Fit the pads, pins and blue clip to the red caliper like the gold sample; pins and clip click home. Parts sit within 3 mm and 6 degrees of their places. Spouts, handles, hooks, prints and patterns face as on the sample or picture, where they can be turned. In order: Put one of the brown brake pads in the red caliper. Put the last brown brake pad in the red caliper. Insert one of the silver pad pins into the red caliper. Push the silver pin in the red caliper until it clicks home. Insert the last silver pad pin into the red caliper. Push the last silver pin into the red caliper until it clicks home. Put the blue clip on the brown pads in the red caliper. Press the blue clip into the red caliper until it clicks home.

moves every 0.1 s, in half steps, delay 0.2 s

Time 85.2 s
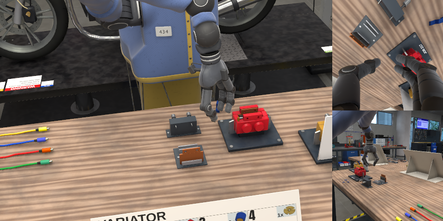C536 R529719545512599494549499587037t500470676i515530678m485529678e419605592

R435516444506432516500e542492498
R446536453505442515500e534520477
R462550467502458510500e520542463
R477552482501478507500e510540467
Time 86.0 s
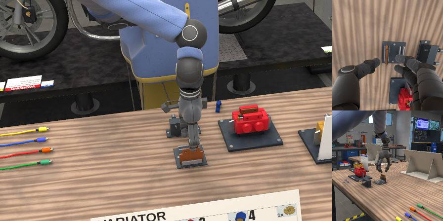C536 R509731528499600507486493599038t500469676i515530678m485529678e425609587

hold
hold
hold
R501498503
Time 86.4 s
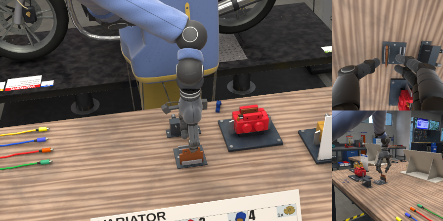C536 R510731529499600506486494599038t500469676i515530678m485529678e425610587

hold
hold
R503500503t500504500i500495500m500496500e500514489
R503504503e495522485
R502512501e493530480
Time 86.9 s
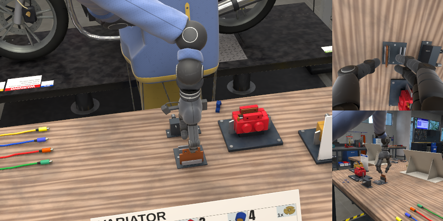C536 R510732529499600506486494599037t500469676i515530678m485529678e424610586

R499516502t500504500i500495500m500496500e493532480
R501518503i500495500m500496500e497526481
R503518503t500504500
R503518503500498500500t500504500i500495500m500496500
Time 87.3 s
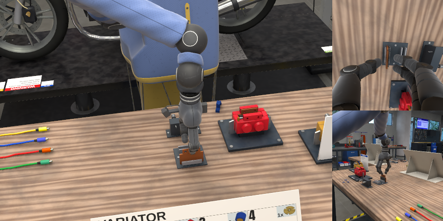C536 R509735528499600506486494599028t500474676i515524678m485525678e423614584

R501518503i500495500m500496500
R501512503500500500500t500504500
R501506503i500495500m500496500
Rt500504500i500495500m500496500
